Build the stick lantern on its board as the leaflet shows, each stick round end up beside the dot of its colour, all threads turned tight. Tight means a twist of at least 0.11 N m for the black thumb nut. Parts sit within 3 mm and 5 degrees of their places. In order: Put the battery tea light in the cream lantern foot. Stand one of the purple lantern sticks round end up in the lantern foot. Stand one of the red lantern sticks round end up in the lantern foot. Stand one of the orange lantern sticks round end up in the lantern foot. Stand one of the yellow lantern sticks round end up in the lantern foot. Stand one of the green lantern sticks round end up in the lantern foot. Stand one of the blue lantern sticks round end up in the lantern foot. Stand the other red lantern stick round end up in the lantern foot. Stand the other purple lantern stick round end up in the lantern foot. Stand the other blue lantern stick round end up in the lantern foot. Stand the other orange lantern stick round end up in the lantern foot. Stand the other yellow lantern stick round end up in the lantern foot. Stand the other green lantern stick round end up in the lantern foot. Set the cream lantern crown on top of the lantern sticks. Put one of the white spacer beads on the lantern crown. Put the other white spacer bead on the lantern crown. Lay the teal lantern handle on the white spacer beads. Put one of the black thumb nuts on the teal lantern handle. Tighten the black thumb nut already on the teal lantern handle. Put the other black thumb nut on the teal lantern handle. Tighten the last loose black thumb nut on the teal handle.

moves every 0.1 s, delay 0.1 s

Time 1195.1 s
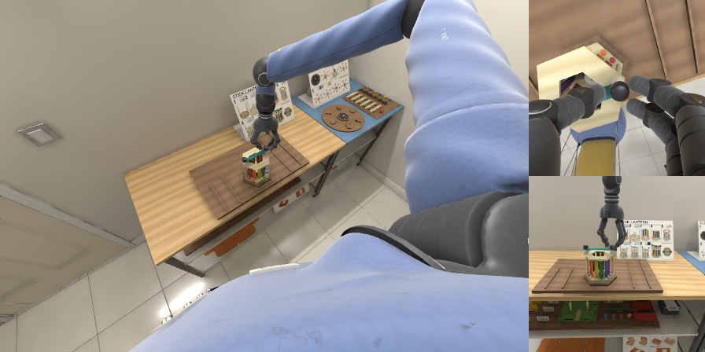C555 R498668413499600501597500526025t500475677i515523678m485523678e592531387 E480555

R500500498500453500500t500502500m500499500
R500500498500465500500t500506500i500495500m500495500
R499499498500485500500
R500499498t500506500m500495500
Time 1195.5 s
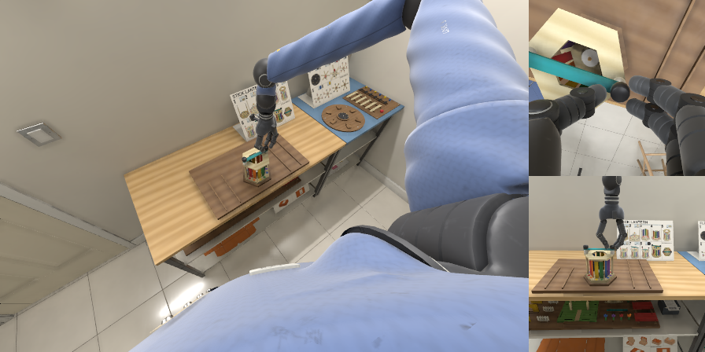C555 R499668412499600501561500579022t500477677i515522678m485522678e590526387 E480555

Rt500506500i500500501m500495500
Rt500506500i500501500m500500499
Rt500502499i500497499m500498499
Rt500504497i500494498m500496498
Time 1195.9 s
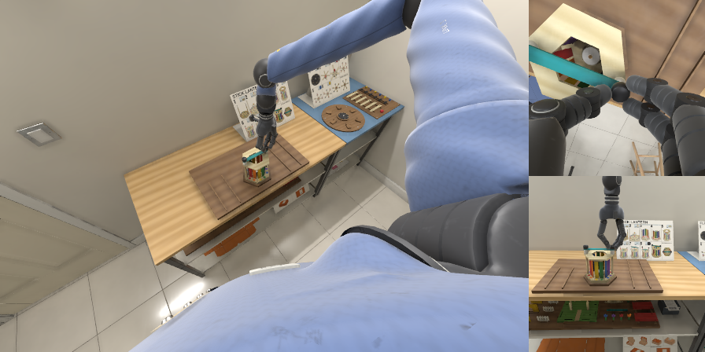C555 R499668412499600501559500581014t500483678i515520679m485518679e590526387 E480555

Rt500504497m500495499
R499499499500513500500t500506498m500494499
R499498499500533500500m500495499e504508500
R499499500500546500500t500506498i500495498
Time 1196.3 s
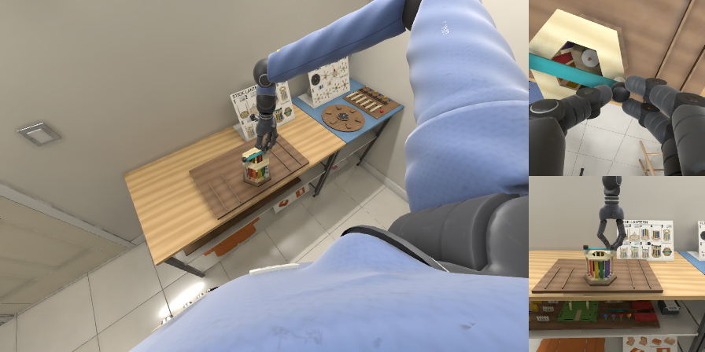C555 R499668412499600501570500571012t500483676i515519678m485517678e590527387 E480555

R499499500500549500500t500507497i500494498m500495498
R499499500500549500500t500508497i500494498e504515501
R499499500501550500500
R500499500501550500500m500495498
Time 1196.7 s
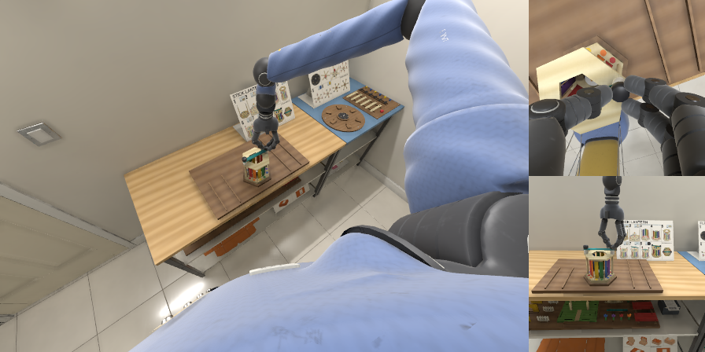C555 R498668413499600501600501505011t500484676i515517677m485517678e592532387 E480555

R500500499500549500500t500506498i500497499m500496499e504513500
R500500500500549500500t500504499i500498500m500498500
R500500500500548500500
R501500499500548500500e503512500
